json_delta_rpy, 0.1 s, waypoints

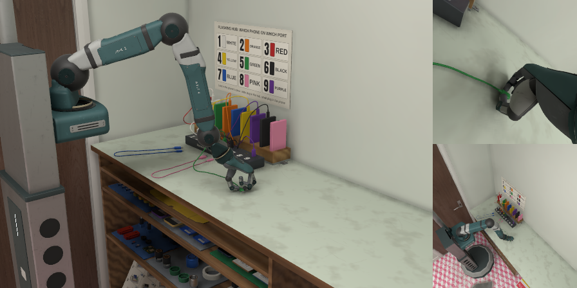R 512 -277 0, -3 -2 -100, 86 -51 -2, 2, tips 18 34 106, 18 59 107, 7 44 65. Base. Camera -550 -1573 732, 56 76 -32, 80 -60 -1

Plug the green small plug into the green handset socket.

{"arm": {"position": {"x": 6.8, "y": 2.4, "z": 10.9}, "grip": 0.00, "thumb": {"thumb_x": 0.0, "thumb_y": 5.0, "thumb_z": -2.0}, "index": {"index_x": 1.0, "index_y": -6.0, "index_z": -3.0}, "middle": {"middle_x": 0.0, "middle_y": 0.0, "middle_z": 0.3}}}
